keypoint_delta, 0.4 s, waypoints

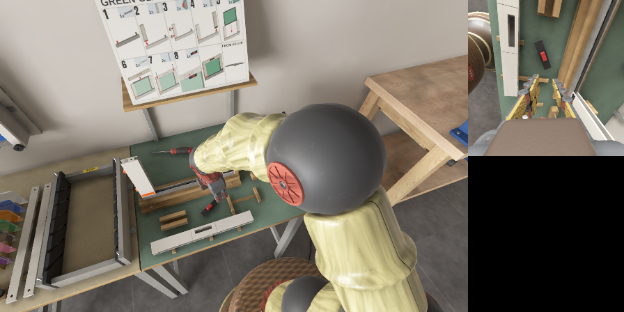R -56 757 424, 8 98 18, -52 -12 84, 31. Base. Head -19 52. Camera 863, 0 78 62, 100 0 0

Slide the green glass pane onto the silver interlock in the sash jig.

R577450528455504499494491520 B500500500
